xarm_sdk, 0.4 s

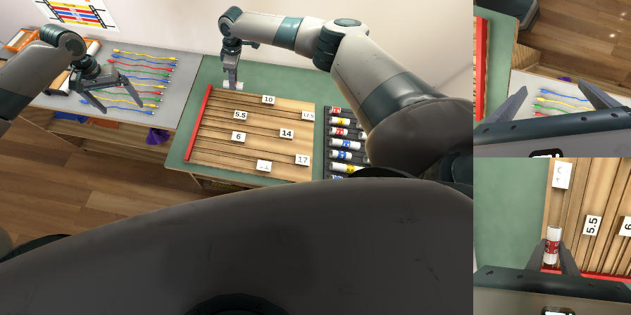R 721 -126 893, -1 0 -100, -92 39 1, 32. L 649 330 947, 0 0 -100, 0 100 0, 128. Base. Head -12 68. Camera 114 -11 1533, 37 -8 -93, -21 -98 0
right.set_servo_cartesian([721.3, -125.9, 893.4, 179.5, -0.1, -113.3])
right.set_gripper_position(211)
left.set_servo_cartesian([648.9, 329.6, 947.2, -180.0, -0.1, -179.9])
left.set_gripper_position(850)
base.move(0.0, 0.0, 0.0)
head.move(-12.0, 67.6)

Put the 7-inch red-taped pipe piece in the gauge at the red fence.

right.set_servo_cartesian([748.2, -62.9, 878.9, 180.0, 0.2, -113.3])
right.set_gripper_position(146)
left.set_servo_cartesian([648.8, 329.9, 947.0, -180.0, -0.1, -180.0])
head.move(-11.9, 67.6)
